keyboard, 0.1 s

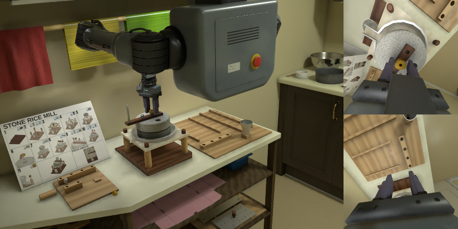R 138 503 1497, 0 100 0, 45 0 -89, 44. L -126 532 1381, 0 100 1, 83 0 -56, 38. Base. Camera 776, -2 37 93, 100 6 0

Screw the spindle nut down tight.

L> q12
